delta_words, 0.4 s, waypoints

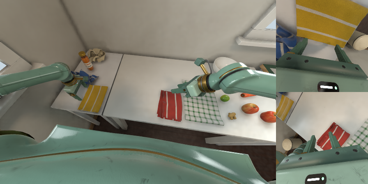R 196 389 245, -42 83 36, 78 12 62, 44. L -376 542 310, 0 100 0, -9 0 -100, 92. Base. Head 8 60. Camera 603, 0 87 50, 100 0 0

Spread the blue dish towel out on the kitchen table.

R right 0 tipaway 0 L right 10 up 15 away 37 tipaway 2 ccw 16 tipright 2 close 17 B500500500
